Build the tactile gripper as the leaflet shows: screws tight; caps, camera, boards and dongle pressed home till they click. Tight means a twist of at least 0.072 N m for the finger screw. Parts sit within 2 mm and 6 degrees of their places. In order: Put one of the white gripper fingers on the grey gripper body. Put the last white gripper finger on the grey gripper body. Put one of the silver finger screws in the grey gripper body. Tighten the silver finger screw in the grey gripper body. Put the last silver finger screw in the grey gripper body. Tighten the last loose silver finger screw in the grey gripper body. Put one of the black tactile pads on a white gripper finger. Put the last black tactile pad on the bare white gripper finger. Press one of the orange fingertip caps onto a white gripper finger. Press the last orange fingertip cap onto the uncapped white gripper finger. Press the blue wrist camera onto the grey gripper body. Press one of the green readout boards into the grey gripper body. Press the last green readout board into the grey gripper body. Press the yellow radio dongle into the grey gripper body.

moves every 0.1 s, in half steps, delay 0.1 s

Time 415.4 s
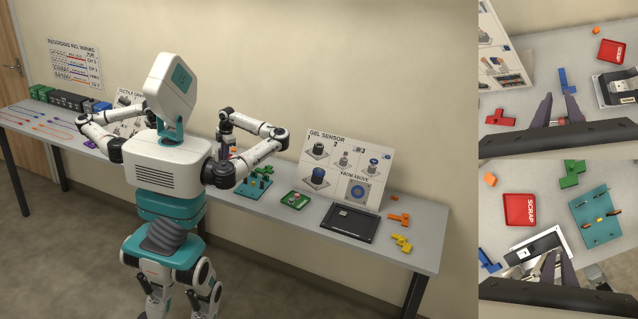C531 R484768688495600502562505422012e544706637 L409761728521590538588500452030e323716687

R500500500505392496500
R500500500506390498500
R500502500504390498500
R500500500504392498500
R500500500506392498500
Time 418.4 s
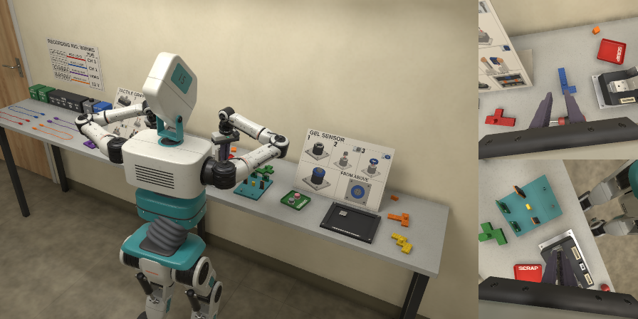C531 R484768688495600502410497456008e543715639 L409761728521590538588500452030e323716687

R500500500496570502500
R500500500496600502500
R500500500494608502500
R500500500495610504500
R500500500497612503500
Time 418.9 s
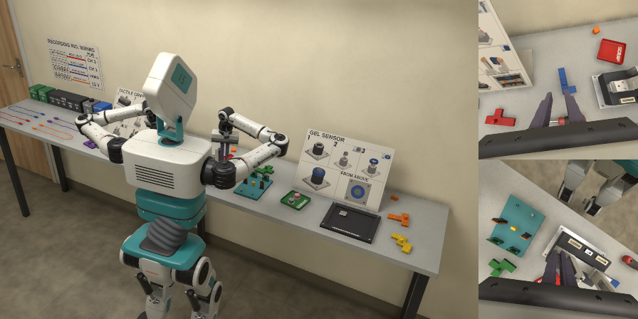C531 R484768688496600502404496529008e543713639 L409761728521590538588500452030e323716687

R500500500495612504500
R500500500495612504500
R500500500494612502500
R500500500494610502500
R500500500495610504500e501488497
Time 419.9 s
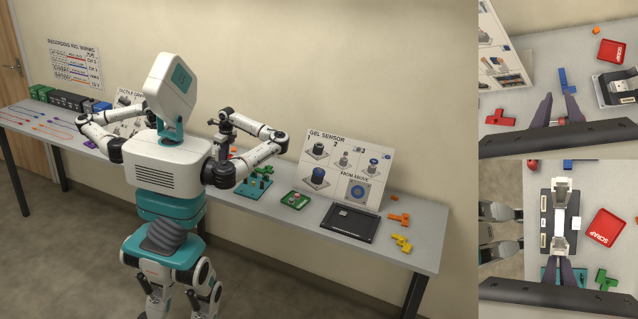C531 R484768688496600502573501569008e544710638 L409761728521590538588500452030e323716687

R500500500495612504500
R500500500494610502500
R500500500494610502500e499486498
R500500500494612502500
R500500500495612504500
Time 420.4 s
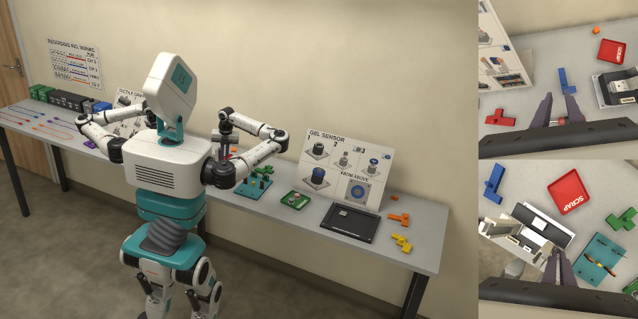C531 R484768688496600502596505472008e544707638 L409761728521590538588500452030e323716687

R500500500497610503500
R500500500494610502500
R500500500494612502500
R500500500494612502500
R500500500494612502500e497484499
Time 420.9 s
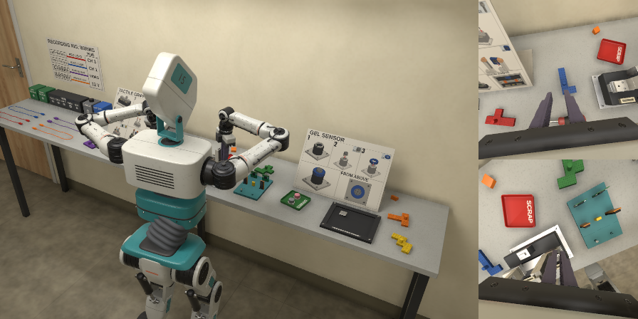C531 R484768688496600502523503403008e544705637 L409761728521590538588500452030e323716687

R500500500496586502500
R500500500498542501500
hold
hold
R500500500500500500514
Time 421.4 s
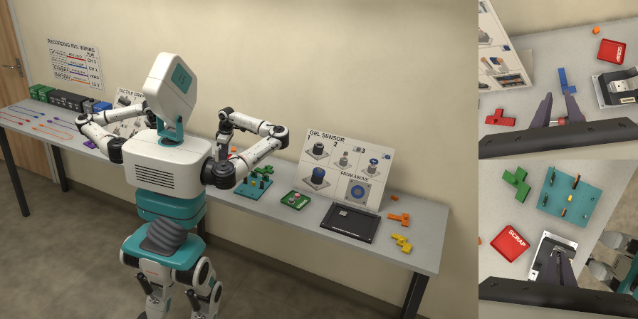C531 R484768688496600502474501404008e543703637 L409761728521590538588500452030e323716687

R500500500500500500504
hold
hold
hold
hold
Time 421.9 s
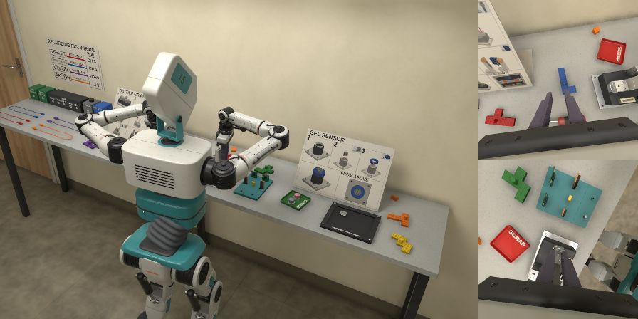C531 R484768688496600502474501404012e543703637 L409761728521590538588500452030e323716687

R500500500500492500500
R500500500502452499500
R500500500504412498500
R500500500506394498500
R500500500506390498500
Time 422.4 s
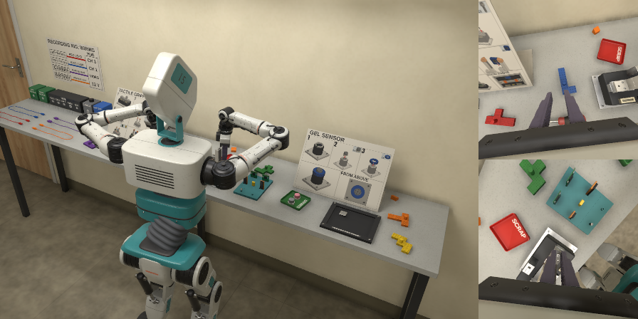C531 R484768688496600502517503402012e544705637 L409761728521590538588499452030e323716687

R500500500506388498500
R500500500506388498500
R500502500505390496500
R500500500505390496500e497502503
R500500500506388498500
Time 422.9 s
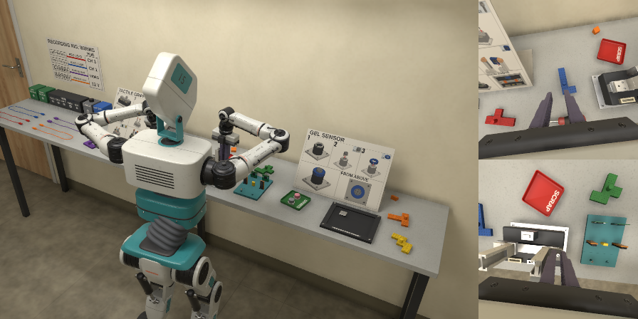C531 R484768688496600502594505466012e544708638 L409761728521590538588500452030e323716687

R500500500504388498500
R500502500504390498500
R498500501506390498500
R500500500506388498500
R500500500506388498500
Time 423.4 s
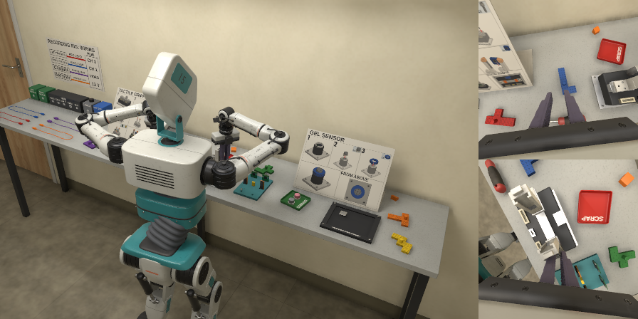C531 R484768688496600502577502564012e544710638 L409761728521590538588499452030e323716687

R500500500506390498500
R500500500505390496500e500498500
R500500500505388496500
R500500500505388496500
R500500500504390498500
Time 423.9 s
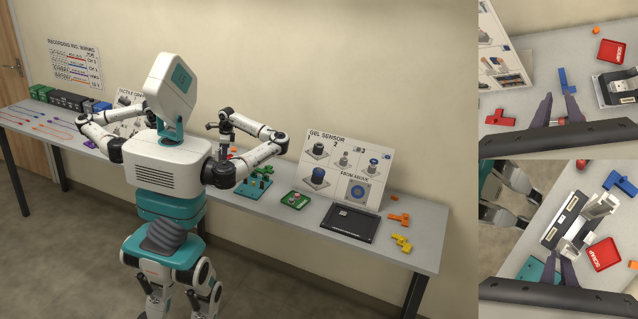C531 R484768688496600503483497598012e544711638 L409761728521590538588499452030e323716687

R500500500504390498500
R500500500506388498500
R500502500505388496500
R500500500505390496500
R500500500505390496500
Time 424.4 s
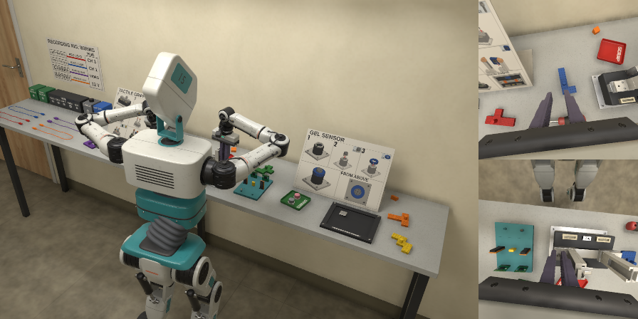C531 R484768688496600502406495534012e543714639 L409761728521590538588500452030e323716687

R502500499506388498500
R500500500504396498500
R500502500501436497500
R498500501502478499500
R500500500
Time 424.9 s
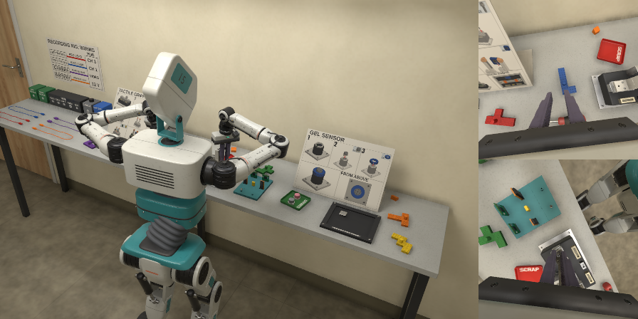C531 R484768688496600502410497456012e543715639 L409761728521590538588500452030e323716687

R500500500500500500488
R500500500
hold
R500500500
R500500500500508500500
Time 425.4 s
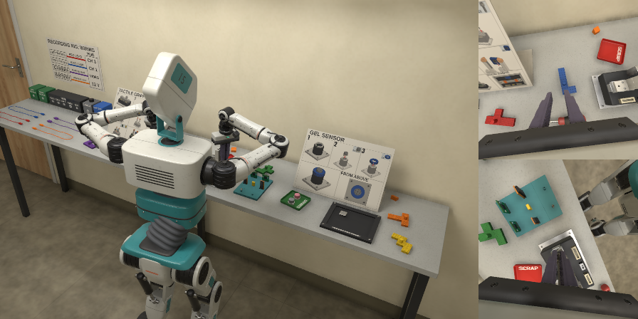C531 R484768688496600502410497456008e543715639 L409761728521590538588500452030e323716687

R500500500498546501500e503490497
R500500500496588502500
R500500500494608502500
R500500500495610504500
R500500500495610504500
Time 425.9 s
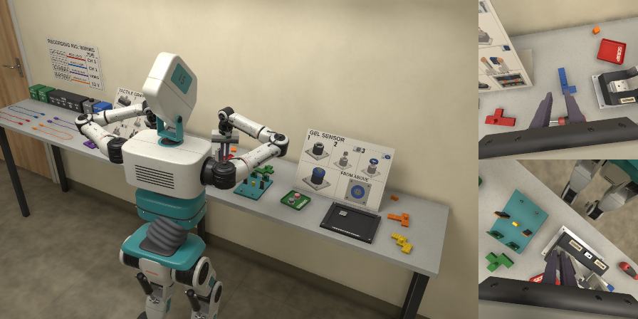C531 R484768688496600502402496519008e543713639 L409761728521590538588499452030e323716687

R500500500495612504500
R500500500497612503500
R500500500496612502500
R500500500494612502500
R500500500495610504500e501488497
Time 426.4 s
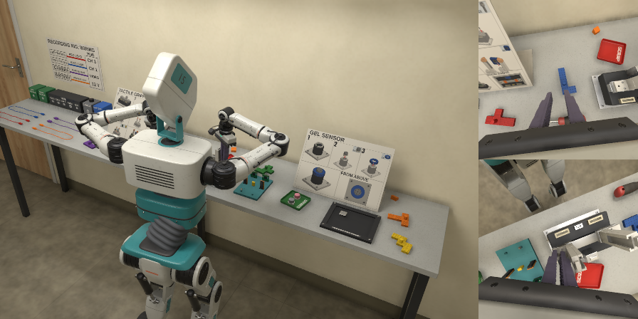C531 R484768688496600502468497595007e543712639 L409761728521590538588500452030e323716687

R500500500495610504500
R500500500494612502500
R500502500496612502500
R500502500496610502500
R500502500495610504500
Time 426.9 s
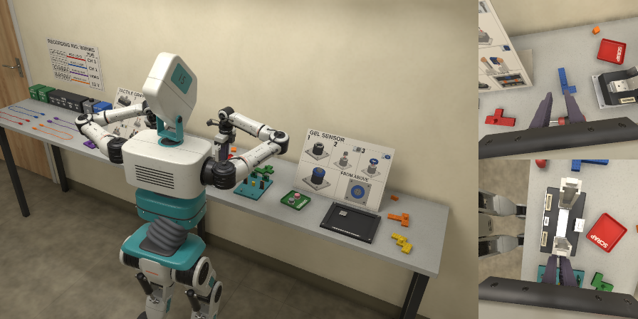C531 R484768688496600503565501576007e544710638 L409761728521590538588500452030e323716687

R500502500495610504500
R500502500494612502500
R500502500494612502500e499484498
R500502500494612502500
R500502500495612504500
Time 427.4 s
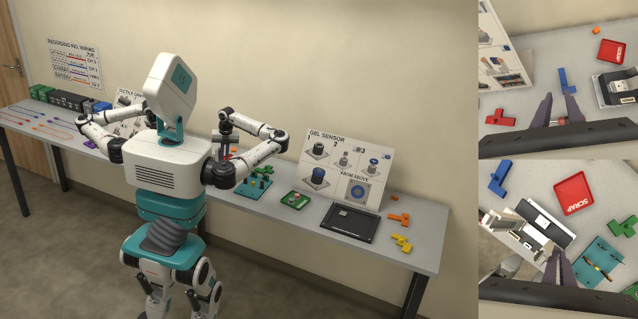C531 R484768688496600502598505482007e544707638 L409761728521590538588499452030e323716687

R500502500494610502500
R499502498494610502500
R499502498494612502500
R499502498494612502500
R500502500494612502500
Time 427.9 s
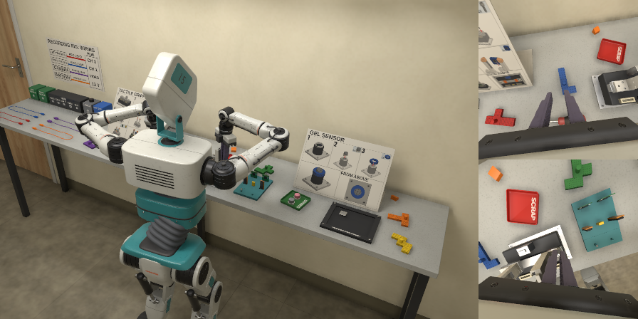C531 R484768688496600502533504406008e544705637 L409761728521590538588499452030e323716687

R500502500496604502500
R500502500498566501500
hold
hold
hold
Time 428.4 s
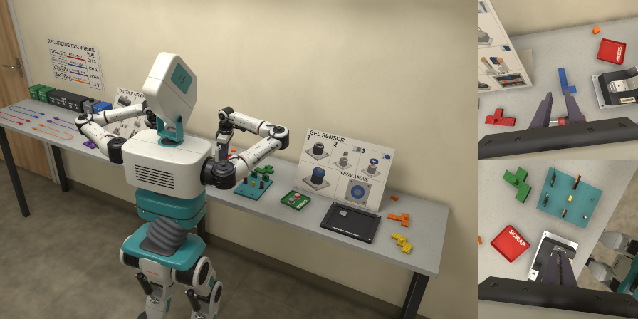C531 R484768688496600502474501403007e543704637 L409761728521590538588500452030e323716687

R500502500500500500515
R500502500500500500505
hold
hold
R500494500
R504484498
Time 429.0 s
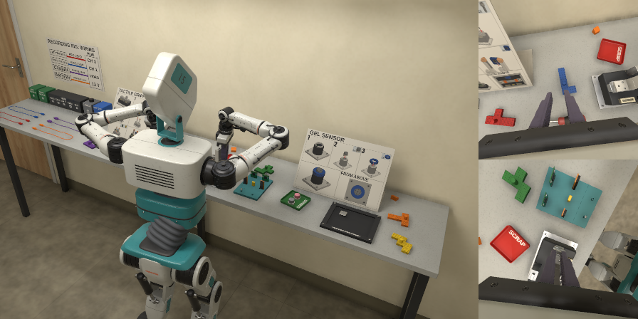C531 R484768688496600502474501404012e543704637 L409761728521590538588500452030e323716687

R512468493500496500508
R525454483500488500500
R535458474500470500500
R542472465500444500500
R540490461499422498500
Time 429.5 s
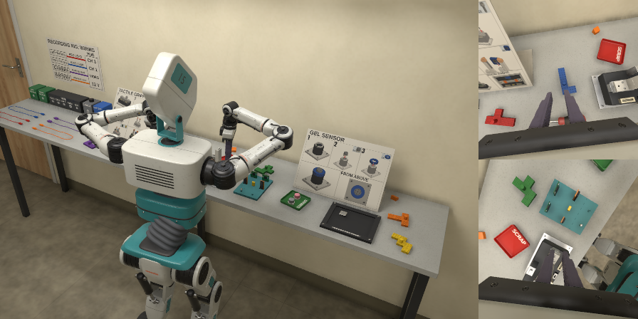C531 R491758682496600502497502400020e549701630 L409761728522590538588499452030e323716687

R534504464499410498500e524512470
R528512469499404498500e519510474
R524516470499402498500e516516480
R523522473501402497500e516522480
R521524473501402497500
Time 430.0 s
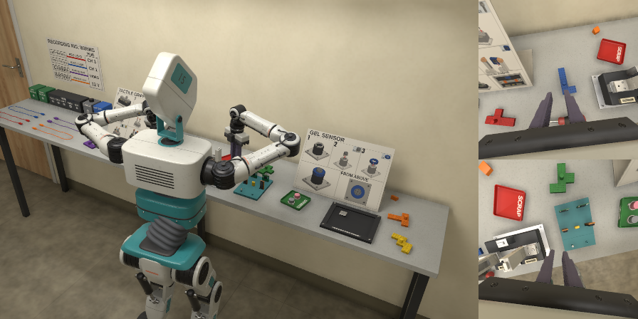C531 R499761674497600499576501435020e554706623 L409761728521590538588499452030e323716687

R518526475501402497500
R517528478502402499500
R516530480500404500500
R514532481502404499500
R514536481502404499500e515520474
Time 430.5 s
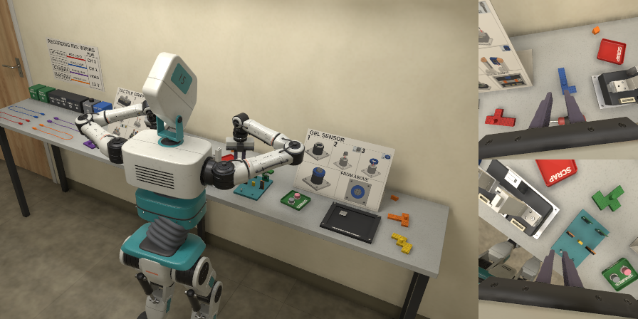C531 R503769668500600499598501520020e558712617 L409761728521590538588499452030e323716687

R513542479502404499500e511518476
R512552482500418500500e513524475
R508562488501440502500e510526478
R505560491500464500500e506524484
R503546497500484500500
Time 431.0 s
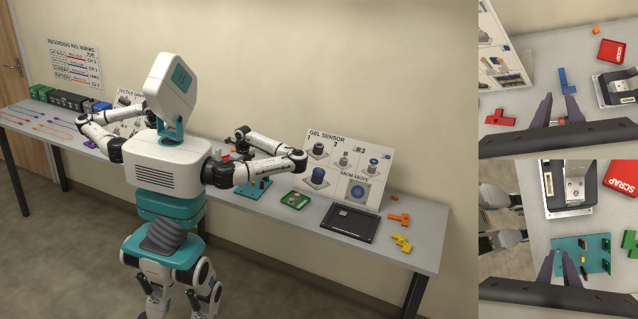C531 R506784663500600500565500576020e560719612 L409761728521590538588499452030e323716687

R500528500
R500512500
hold
hold
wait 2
R500506500
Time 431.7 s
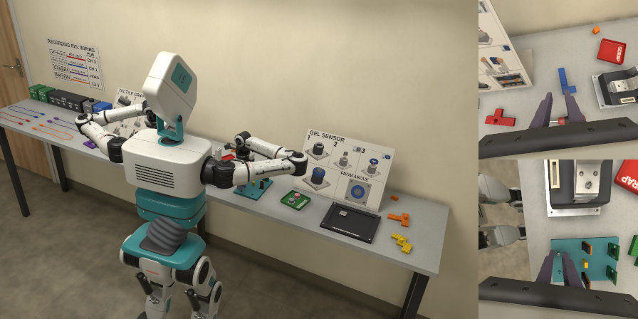C531 R506787663500600500564500577020e561720611 L409761728521590538588500452030e323716687

R500512500500500500480
hold
hold
hold
R500500500
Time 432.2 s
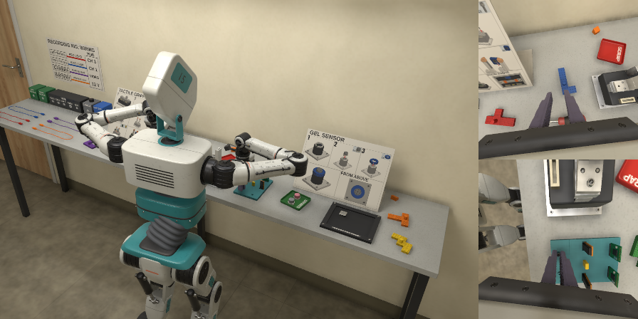C531 R506789663500600500564500577008e561721611 L409761728521590538588500452030e323716687

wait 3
R500486500
R496470502
R486448504499494498500
R471432508499484498500
R450428515498470496500
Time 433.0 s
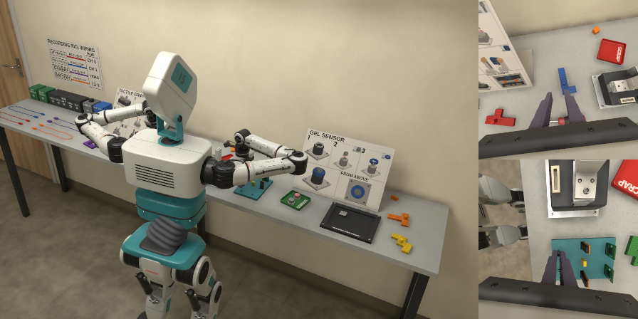C531 R504781664500600500561500579008e559717615 L410761728521590538588500452030e323716687

R428432520497454497500
R416440523497436499500
R410448523497420499500
R410456523500408500500e434468574
R408460524500402500500e433450561
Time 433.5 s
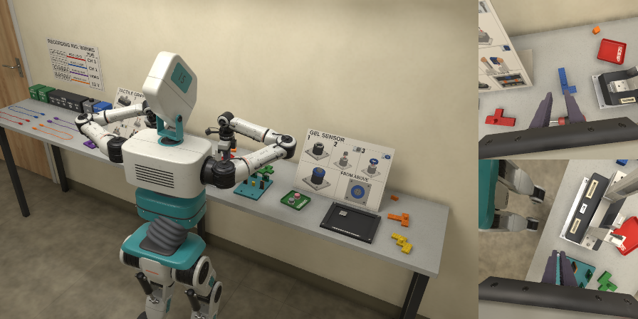C531 R483764670503600499508501600008e544708637 L409761728521590538588500452030e323716687

R411464525498398501500e430458556
R412466529498398501500e427470553
R412470533499398503500e427466542
R414470537499398503500e423472539
R416472542499398503500e419488539
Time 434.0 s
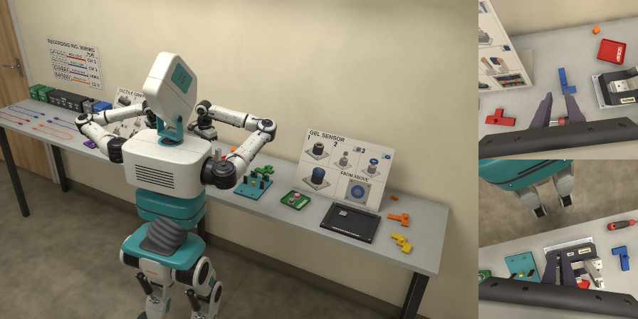C531 R459754678503600500423502564008e524698651 L409761728521590538588500452030e323716687

R418476548498400501500e415476530
R426480562498402501500e411478525
R439484576498408501500
R471502589498422501500
R504522592499440498500
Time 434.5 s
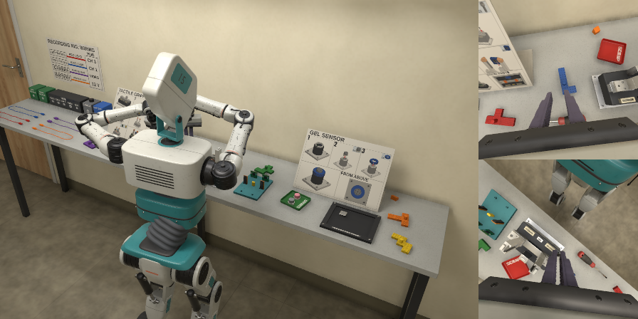C531 R440749695502600498402502480008e500696659 L409761728521590538588500452030e323716687

R533546573499460498500
R544562547500474500500
R538558523500486500500
R520542507
R506522499
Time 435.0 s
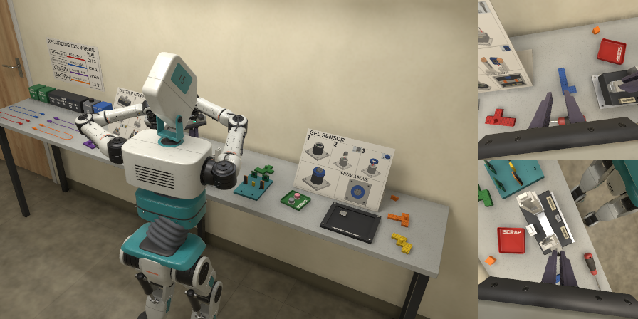C531 R448761708503600497412502453008e501704660 L410761728521590538588500452030e323716687

R502506499
hold
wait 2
R502504499
R504510498
R504516498
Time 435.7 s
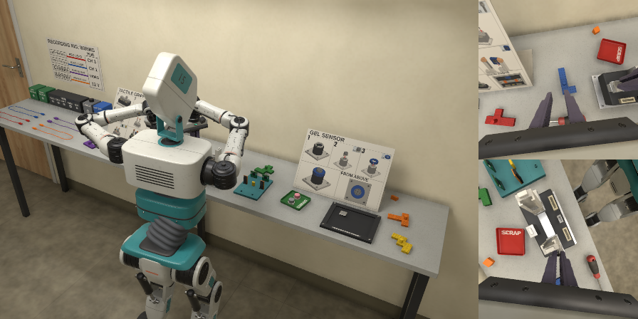C531 R448764708504600498412502453008e502705660 L409761728521590538588499452030e323716687

R502516499
R500514500
R500512500
hold
R500502500
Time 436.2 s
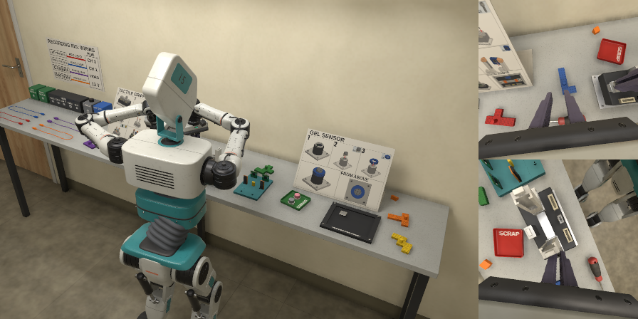C531 R449767708504600497412502453008e503707661 L409761728521590538588499452030e323716687

hold
hold
R500502500502546499500
R500502500506592498500
R500502500505610496500
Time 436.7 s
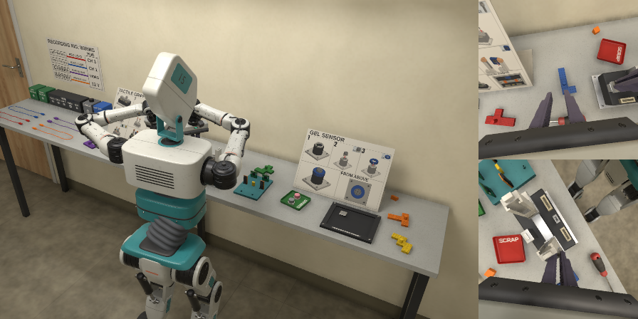C531 R449767708504600498401503484008e503706660 L409761728521590538588500452030e323716687

R500502500504612498500
R500502500504612498500
R498502501506610498500
R498502501506610498500
R498502501506612498500
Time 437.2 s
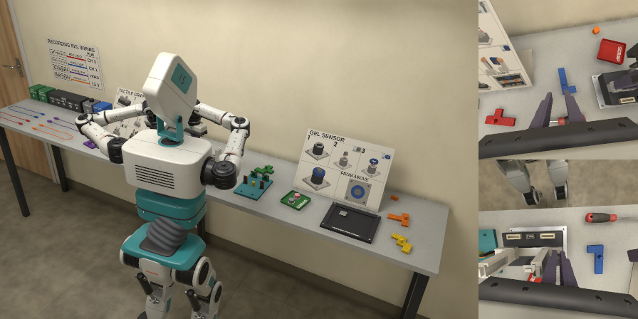C531 R449767708504600498437504578008e503705660 L409761727521590538588500452030e323716687

R498502501504612498500
R498502501506610498500
R498502501506610498500
R498502501506612499500
R498500501506612499500
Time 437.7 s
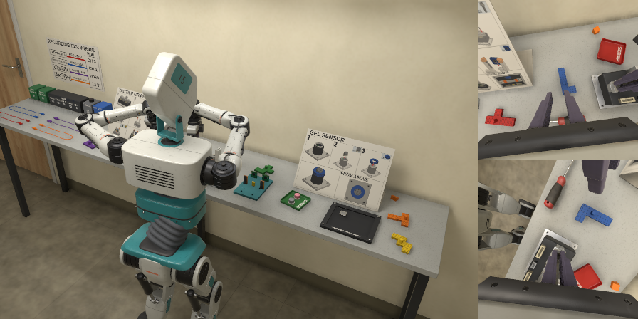C531 R449767708504600497536501593008e502703660 L409761728521590538588500452030e323716687

R499500503506610498500e497482497
R499500503506610498500
R499500503506612498500
R499500503506612498500
R499500503506610498500
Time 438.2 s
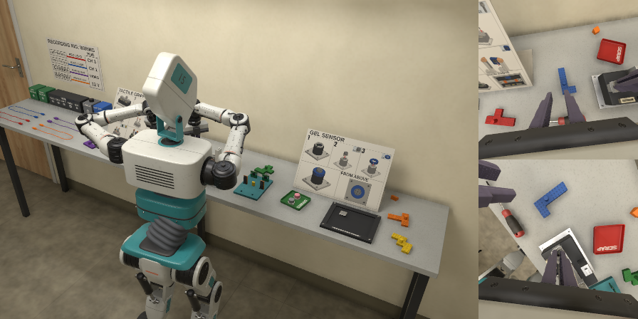C531 R449767707503600497599497516008e502699659 L410761728521590538588500452030e323716687

R499500503507610495500
R499500503505612496500
R499500503506612498500
R499500503506610498500
R499500503506610498500
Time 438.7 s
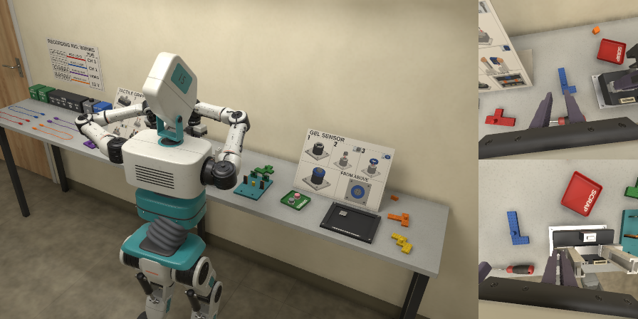C531 R449768707504600497563496423008e501696659 L409761728521590538588500452030e323716687

R501500502505612496500
R501500502505612496500
R501500502506602498500
R501500502504564498500
R501500502502524499500
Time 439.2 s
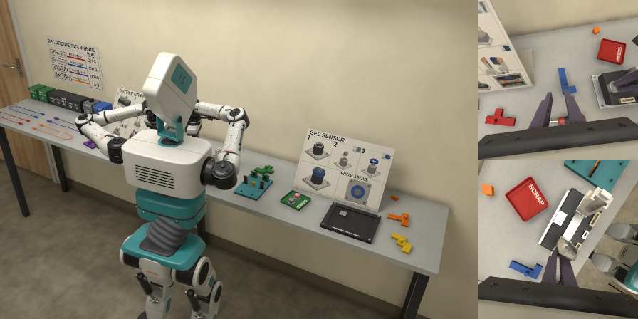C531 R448768708504600497479498402008e500693658 L409761728521590538588500452030e323716687

hold
hold
R501500502500498500515
R501500502500500500504
hold
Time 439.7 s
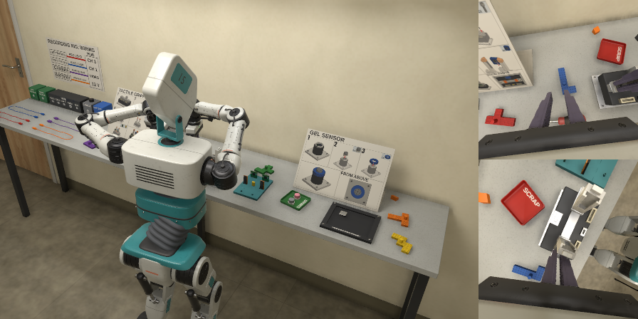C531 R448768708504600497477498403008e500693658 L409761728521590538588500452030e323716687

hold
hold
hold
R499500498500496500500
R499500498500486500500
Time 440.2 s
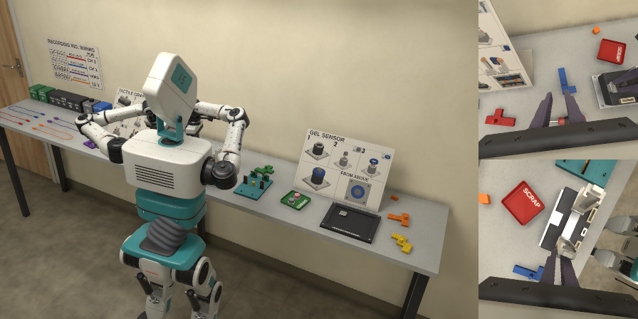C531 R449768708504600498478499403012e500693658 L409761728521590538588500452030e323716687

R501502497500470500500
R502502499498438501500
R500500500496408502500
R500500500494396502500
R500500500494394502500
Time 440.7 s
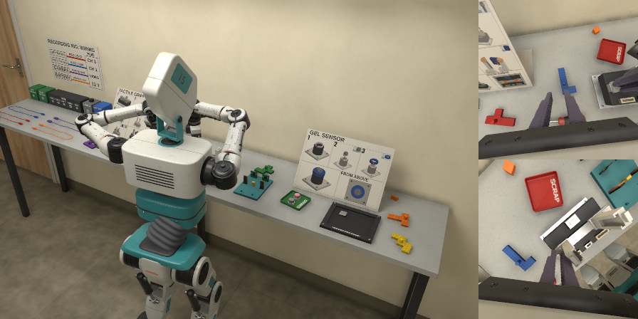C531 R449768708504600498540496409012e501695658 L409761728521590538588499452030e323716687

R500500500496392502500
R500500500496392502500
R500502500496394502500
R500500500494394502500
R500500500494392502500
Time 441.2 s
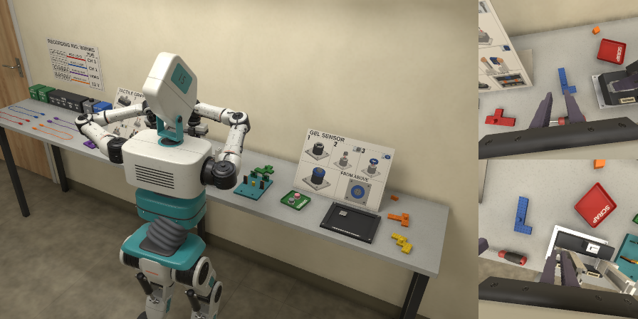C531 R449768708504600498599495485012e502699659 L409761728521590538588499452030e323716687

R500500500494392502500
R500500500496394502500
R500500500497394503500
R500500500495394504500
R500500500494392502500
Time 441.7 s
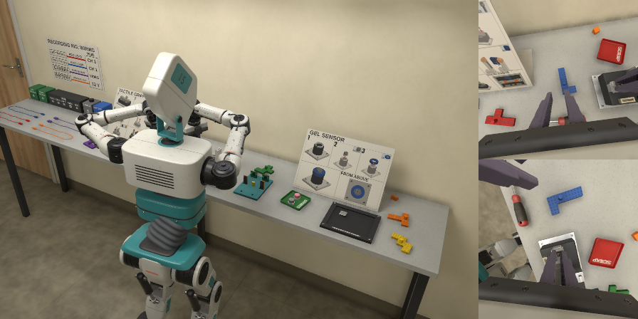C531 R449768708504600498565499576012e503702660 L409761728521590538588500452030e323716687

R500500500496392502500
R500500500496394502500
R500500500494394502500
R500500500494392502500
R500500500496392502500
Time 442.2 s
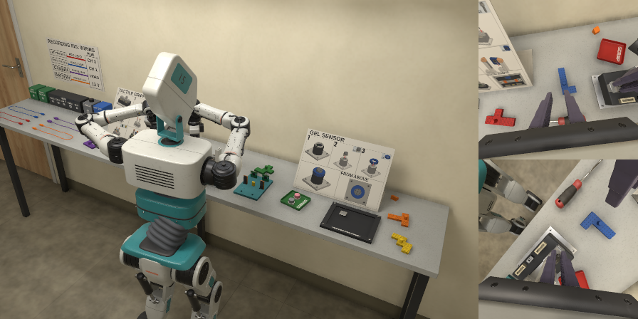C531 R449768708504600498471503596012e503704660 L409761728521590538588499452030e323716687

R500500500496394502500
R500500500494394502500
R500500500494394502500
R500500500496392502500
R500500500496392502500
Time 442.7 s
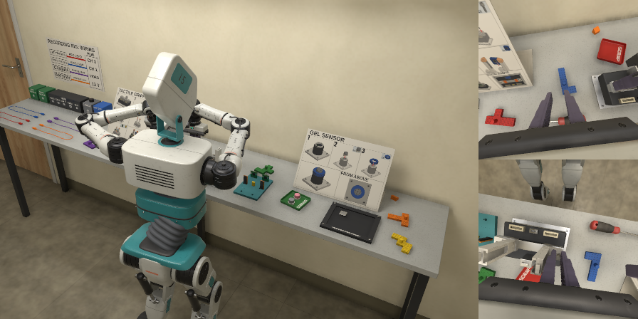C531 R449768708504600498404504526012e503706660 L409761728521590538588499452030e323716687

R500500500494394502500
R500500500496402502500
R500500500498438501500
R500500500500476500500
R500500500500496500500
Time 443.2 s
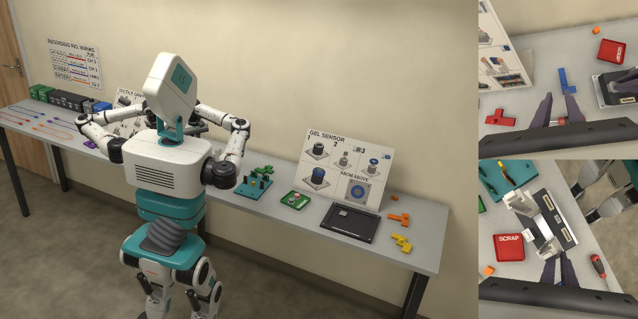C531 R449768708504600498409503459012e503707661 L409761728521590538588500452030e323716687

R500500500500500500488
hold
hold
hold
hold
hold
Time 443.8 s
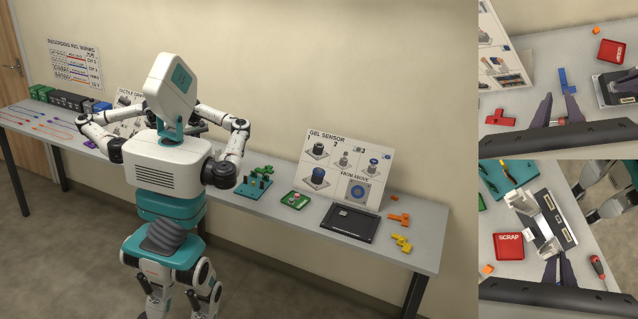C531 R449768708504600498409503459008e503707661 L409761728521590538588500452030e323716687

R500500500500508500500
R500500500502548499500
R500500500504588498500
R500500500504606498500
R500500500503610497500
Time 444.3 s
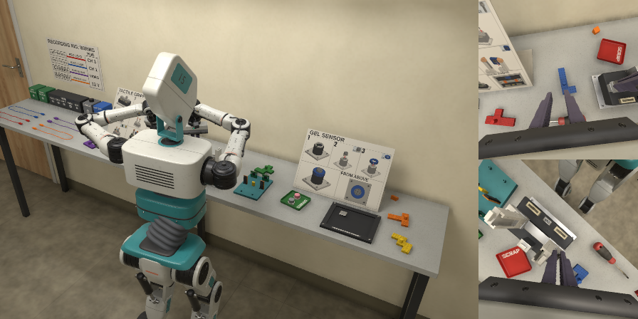C531 R449768708504600498401504513008e503706660 L409761728521590538588500452030e323716687

R500500500505612496500
R500500500506612498500
R500500500506610498500e501486497
R500500500504610498500
R500500500506612498500
